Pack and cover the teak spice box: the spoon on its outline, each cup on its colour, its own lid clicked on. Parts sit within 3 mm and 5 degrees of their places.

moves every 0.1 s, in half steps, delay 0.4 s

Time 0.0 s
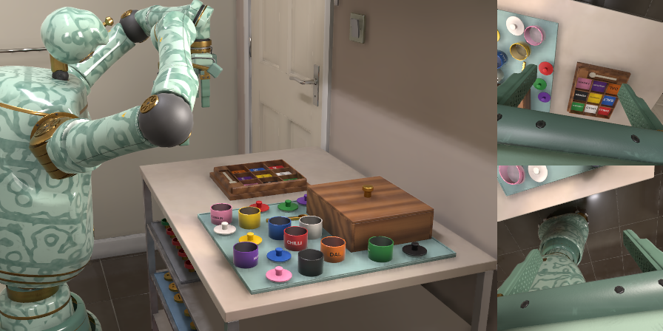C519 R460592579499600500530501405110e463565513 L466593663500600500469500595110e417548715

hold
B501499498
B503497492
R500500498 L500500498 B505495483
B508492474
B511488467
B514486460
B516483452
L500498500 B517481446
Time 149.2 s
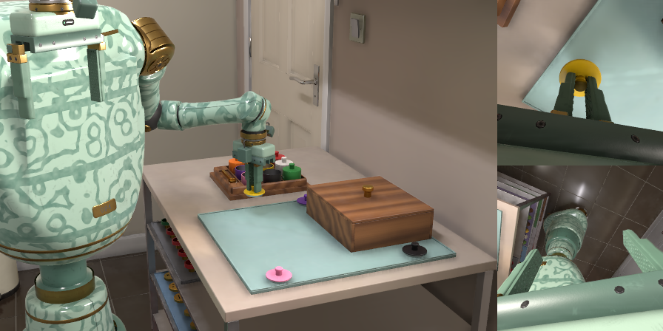C519 R435548463500600501443501418110e375516430 L501647649500600499572500430015e430598659

L507490605500498500500e521490511
L507492605502498500500
L506492601502498500500
L505492596502498500500
L504492577502498500500
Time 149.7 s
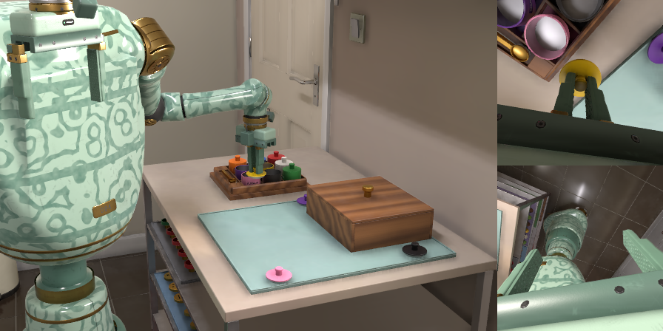C519 R435548463500600501443501418110e375516430 L503644681500600499573499432015e432595663

L505496552
L503498530
L502498516
L500498508
hold
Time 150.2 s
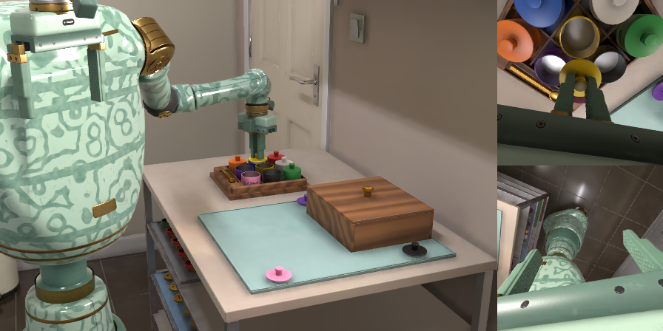C519 R435548463500600501443501418110e375516430 L504643700500600499574499433015e440590666

L500500500
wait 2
L516508517
L531516534
L527522526
L513524511
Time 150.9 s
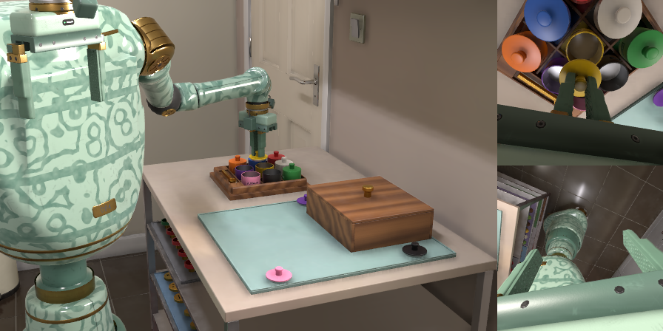C519 R435548463500600501443501418110e375516430 L504642703500600500574500433015e441590667

L503522503
L500522500
L500526500
L500530500
L498528500
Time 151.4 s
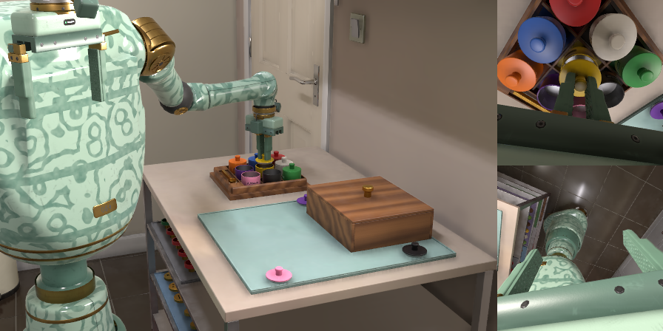C519 R435548463500600501443501418110e375516430 L509647708500600500574500433015e450590666

L498534500
hold
L498530500
L496516501
L494502501
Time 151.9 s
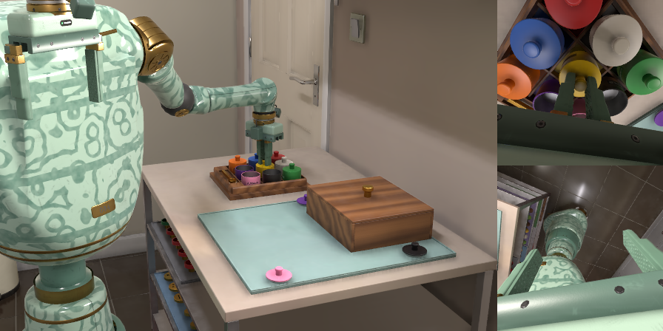C519 R434549462500600501443501418110e375516430 L509651708500600501574500433015e451590665

L496498501
hold
hold
hold
L500498500
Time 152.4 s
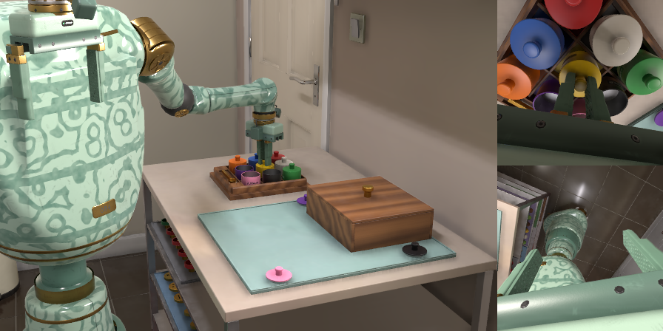C519 R435549463500600501443501418110e375516430 L509651708500600500574500433015e450590666

L500498500500500500515
hold
hold
hold
L500494500
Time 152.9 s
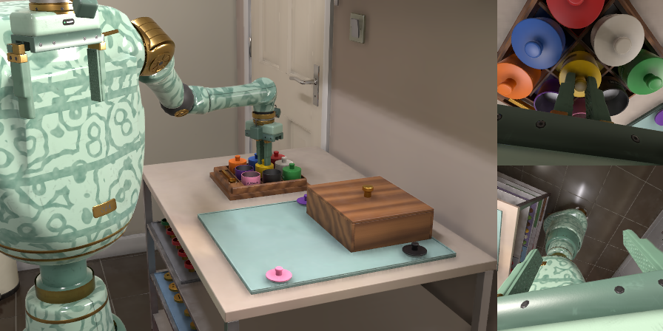C519 R435548463500600501443501418110e375516430 L509651708500600500574500433017e450590666

L500470498501500498500e490500500
L502450491503502495500e480498503
L516456457507504494500e472508496
L530474419508504492500
L539488398506504492500
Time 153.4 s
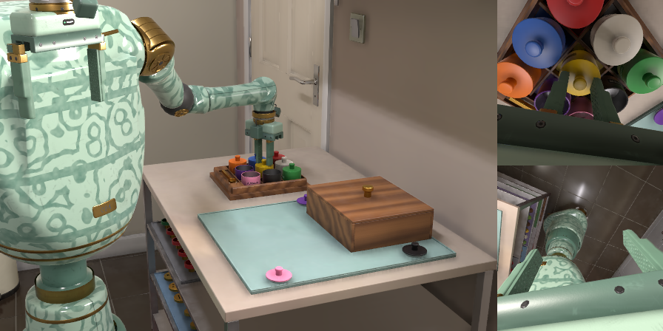C519 R435548463500600501443501418110e375516430 L509648708501600500574500433030e449590666

L540494395505504495500
L540496395504504493500
L538496396504504493500e507518486
L540496394504504493500e517518486
L542496395506504490500e524514488
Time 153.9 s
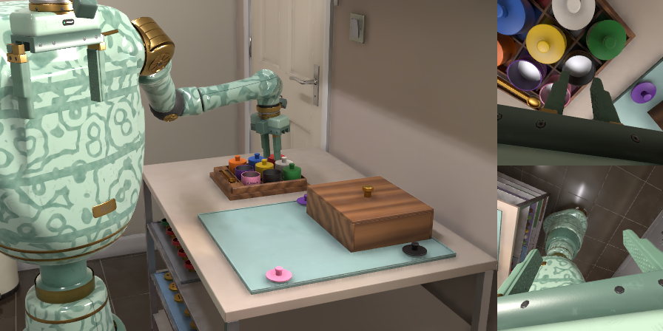C519 R435548463500600501443501418110e375516430 L517641687507599507572500430030e443594664

L547496398506504490500e534510488
L550496399506504492500e546508487
L552496401506504492500e556506484
L555496404506506490500e562504483
L559494405506506490500e569504477
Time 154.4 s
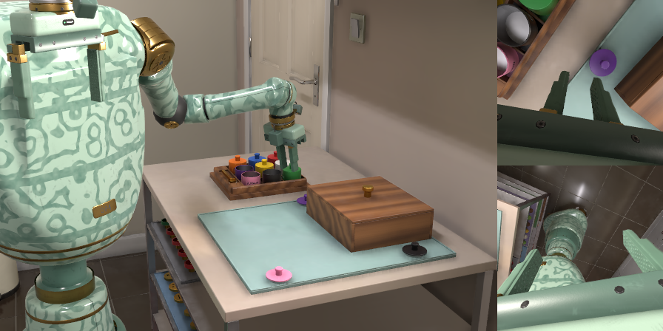C519 R435548463500600501443501418110e375516430 L529640657516598514569499427030e448597661

L562496409506504490500e575504469
L567496412506504490500e577504461
L569494413506506492500e578506448
L572494415506506492500e576506438
L576494416506504490500e571508429
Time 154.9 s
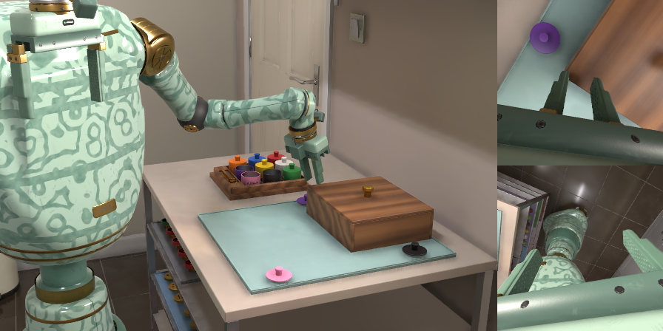C519 R435548463500600501443501418110e375516430 L543639634524595519566499425030e466599655

L579494417506504490500e567506422
L580494421506506490500e562502417
L582496422506506490500
L582498422506506490500
L580502421506504490500
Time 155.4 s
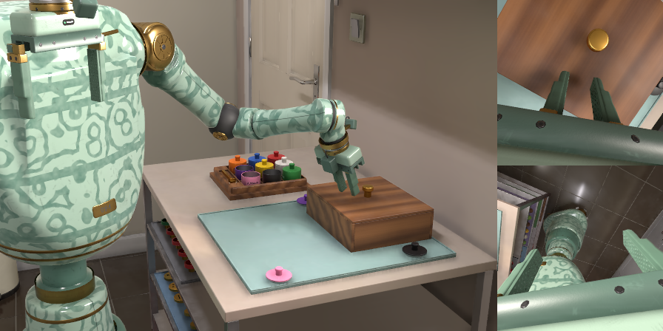C519 R435548463500600501443501418110e375516430 L566638609533591525562499422030e487600637

L578512423506504490500
L570530434507506488500
L557546447507506488500
L533548467506506490500
L513538485504506493500
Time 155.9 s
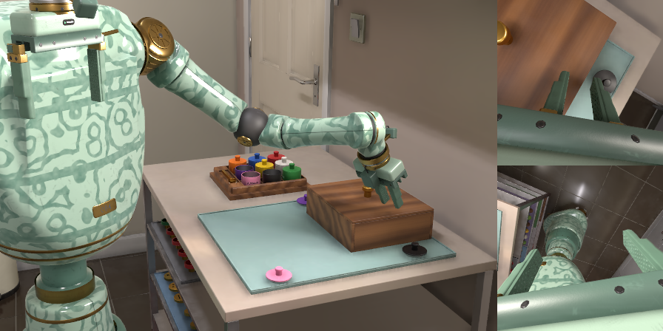C519 R435549463500600501443501418110e375516430 L585639591540587529560500420030e502595613

L503522495
L500508500
L498502500500500500500
hold
L500504500
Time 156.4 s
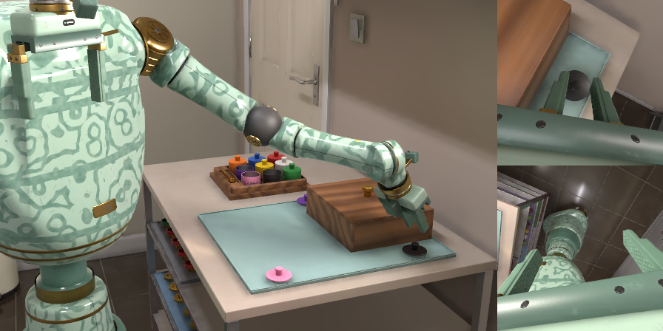C519 R435548463500600501443501418110e375516430 L594649583547582532556500417030e506592601

L499526502
L497548503
L498552500
L500542498
L498522500
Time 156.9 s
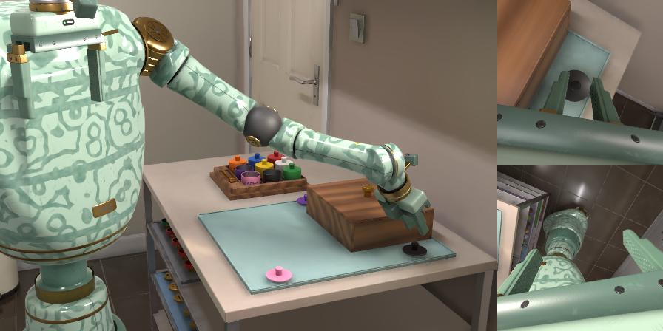C519 R435548463500600501443501418110e375516430 L594651583547582532556500417030e505592600

hold
hold
hold
L500500500500500500479
hold
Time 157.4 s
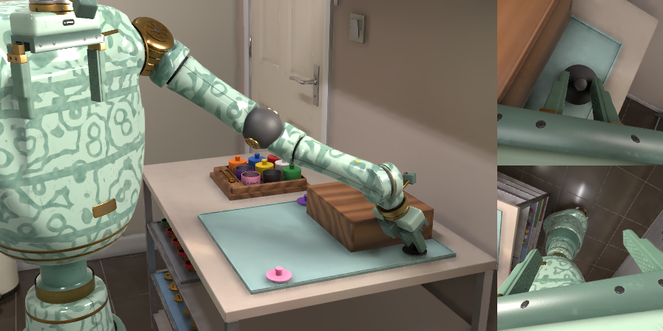C519 R435548463500600501443501418110e375516430 L593660583547582532556500417030e505592595

hold
hold
hold
hold
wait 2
L500496502500500500493
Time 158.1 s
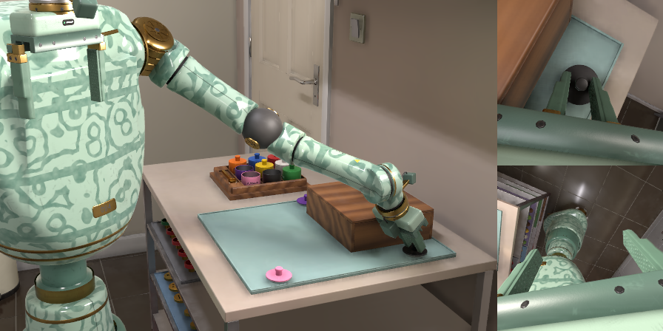C519 R435549463500600501443501418110e375516430 L593660583547582532556500417015e505592595

L500470502500496500500
L499438502500492500500
L497412503500484500500
L494398510500476500500
L483400525500470502500
L468414545500464502500
L451442570500464502500
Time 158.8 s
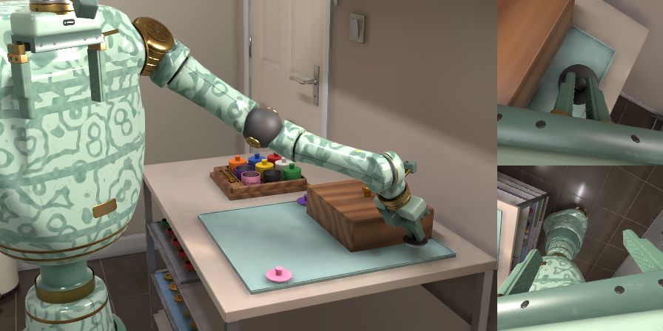C519 R435548463500600501443501418110e375516430 L593648584546582535561500421015e506592599

L437468587500468502500
L432490595502472501500
L431502597502472501500
L431506595500472502500
L431508595500472502500
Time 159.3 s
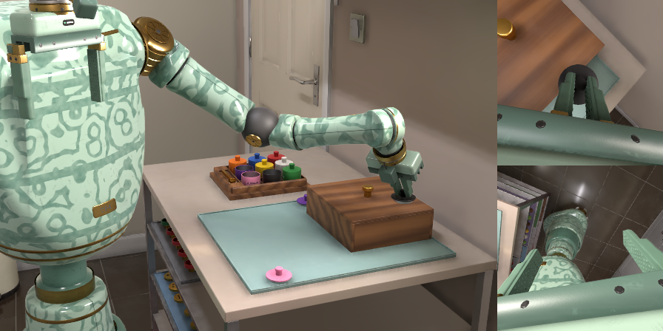C519 R435549463500600501443501418110e375516430 L583629597534582546581499442015e503596606

L431508595502472501500
L429508596502472501500
L428510594500474502500
L430510593500474502500
L430508593502472501500
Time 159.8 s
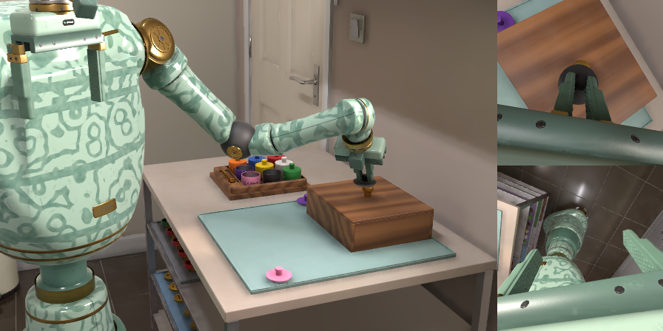C519 R435548463500600501443501418110e375516430 L565630622522582553593499463015e489607618

L428508594502472501500
L428508594500472502500
L428508594500472502500
L430508591500472502500e457504535
L430510591500474502500
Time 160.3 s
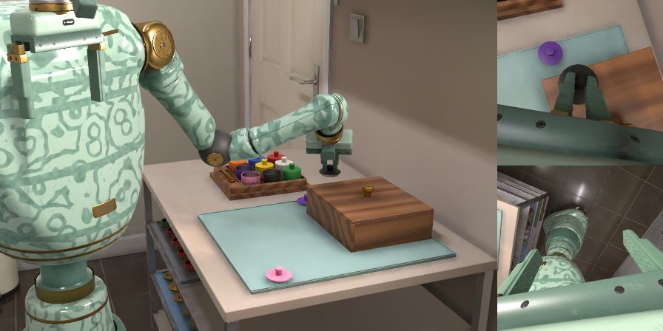C519 R435549463500600501443501418110e375516430 L545632650507582557599499489015e475613626

L432510591500476500500
L431512589500478500500
L435518582500476502500
L441524572500474502500
L462524546502478500500
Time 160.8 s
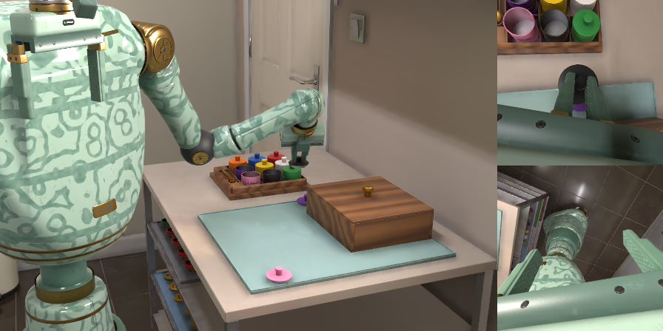C519 R435548463500600501443501418110e375516430 L528634672494582557599500511015e463614635

L482518521502486500500
L495510505500492500500
hold
hold
hold
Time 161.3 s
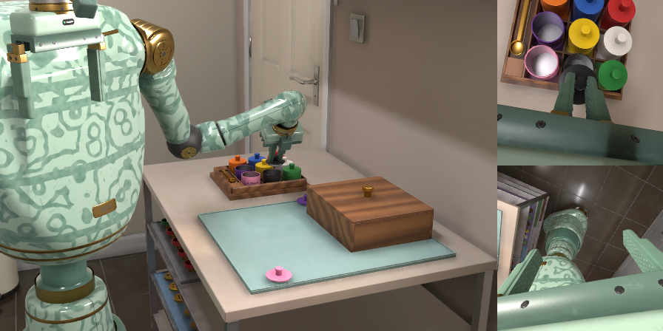C519 R435548463500600501443501418110e375516430 L515640687482582555595500531015e457612641

L493506522
L488516542
L490522535
L496524515
L499524502
L498524500
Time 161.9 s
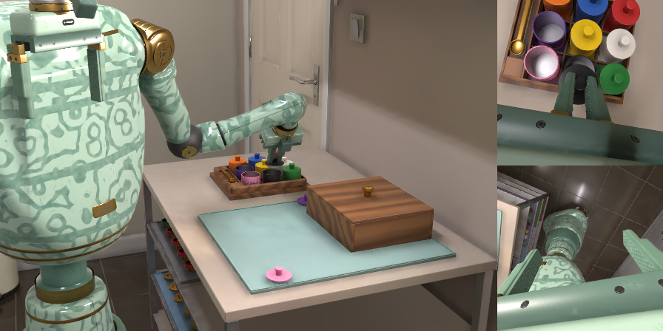C519 R435549463500600501443501418110e375516430 L515641691482582554595500531015e455610645

L498526500
L499528502
L500524502
L499530502
L500530502
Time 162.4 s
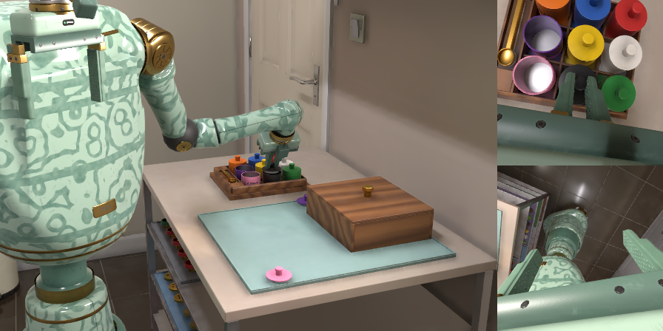C519 R435549463500600501443501418110e375516430 L514648694482582554595500531015e453609647

L500526502
L500512500
L498498500
L498494500
hold
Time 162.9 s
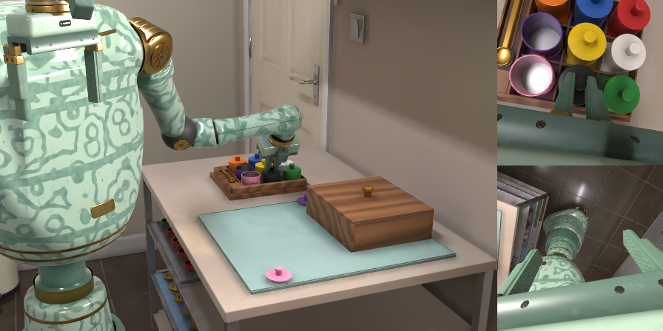C519 R434549462500600501443501418110e375516430 L514649694482581556595500531015e453609647

hold
hold
hold
hold
hold
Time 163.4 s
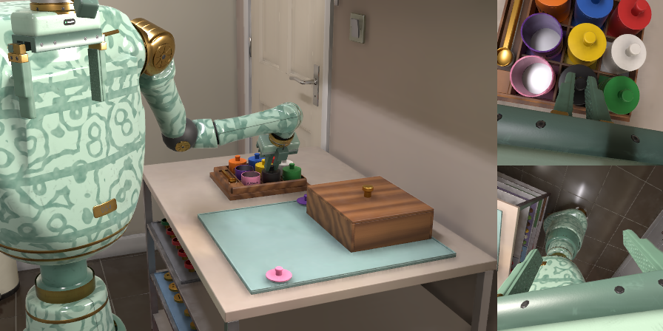C519 R435548463500600501443501418110e375516430 L513648694482582554595500531015e453609647

L500498498500500500515
hold
hold
hold
L500486500
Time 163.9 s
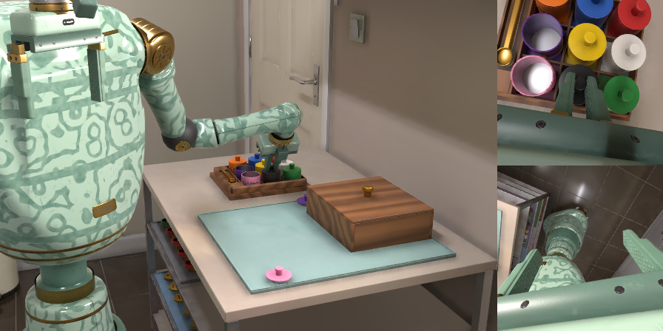C519 R435548463500600501443501418110e375516430 L513648694482582554595500531030e453609647

L500462500e504498501
L512458483496502499500
L534478455489504497500
L549502430487506497500
L555514421489504498500
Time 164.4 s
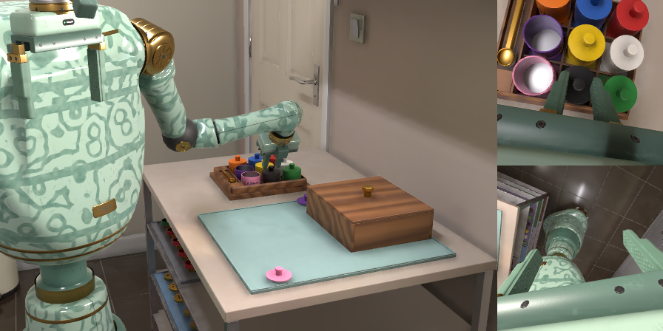C519 R435548463500600501443501418110e375516430 L514645694482582554595500531030e453609647

L557520420491504498500
L557522420491504496500
L552520426491504496500
L544516436491504498500
L532512455493502498500
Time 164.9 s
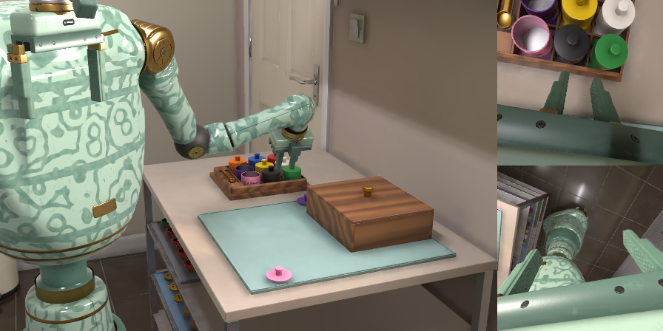C519 R435549463500600501443501418110e375516430 L526645676486587547596501527030e464613637

L520506472
L509502487498500499500
L503500495
hold
hold
